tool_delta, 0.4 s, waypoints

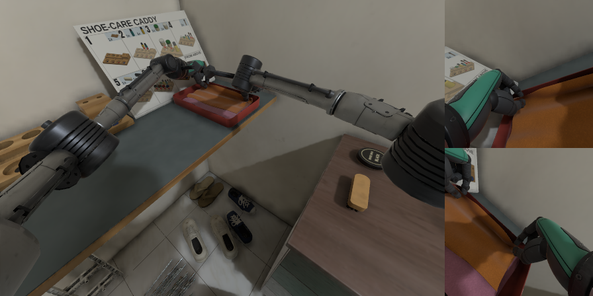R 73 279 560, 4 92 39, 32 -38 87, 0, tips 14 38 124, 17 56 125, 7 43 69, -10 42 59, -21 40 54. L -85 277 691, 27 89 37, -35 45 -82, 0, tips 15 -38 124, 17 -56 125, 7 -43 69, -10 -41 60, -21 -40 55. Base. Head 14 30. Camera 313, -4 69 73, 100 6 0

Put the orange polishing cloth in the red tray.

R501497497500500500514t501488501i498512500m500500505r500499505l501499505 L499502499500500500514t500512500i499490500m500499505r500501506l500500503 B500500500
